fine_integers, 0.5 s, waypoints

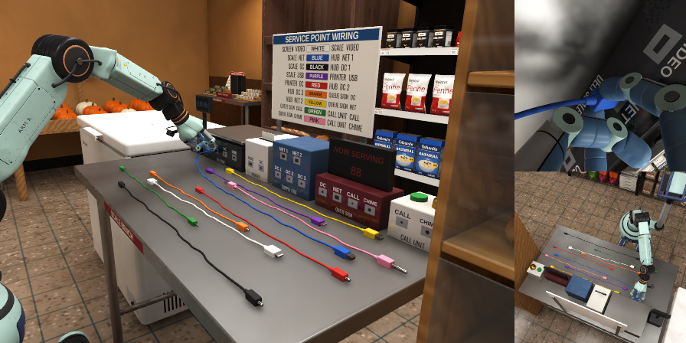R 673 219 846, 63 -1 -78, 78 0 63, 20, tips 0 29 102, 13 1 142, -13 1 142. Base. Camera 40 -943 1153, 56 78 -28, 81 -59 1
67309,21862,84577,18314,18244,6346,2038,0,2855,10222,1280,88,14175,-1312,136,14202,0,0,0

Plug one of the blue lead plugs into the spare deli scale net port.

67980,21883,84513,18301,18242,6352,572,0,2802,10141,-699,121,13175,677,104,13182,-4,-11,-2
